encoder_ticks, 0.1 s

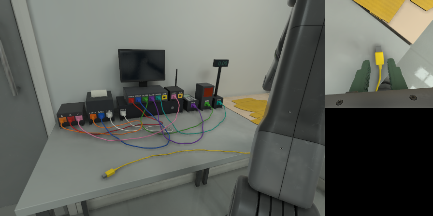R joints 47 29 95 1 36 -3, 360 -418 855, 24 -24 -94, -71 -70 0, 28. Torso joints 330. Base. Camera -59 242 1195, 87 -31 -39, -32 -95 3
2587,2379,3128,2063,2460,2017,28,330,0,0,2048

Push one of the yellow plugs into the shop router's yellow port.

2587,2400,3133,2063,2432,2017,28,330,0,0,2048
